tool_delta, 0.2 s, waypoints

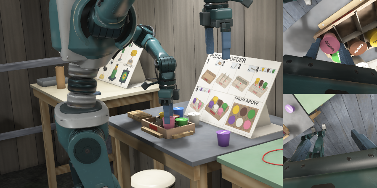R 201 192 1303, 0 100 0, 21 0 -98, 110. L 75 499 1728, 0 100 0, 26 0 96, 49. Base. Camera 1367, -1 22 97, 100 6 0

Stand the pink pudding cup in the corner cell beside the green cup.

R500500500 L500500516500500500496
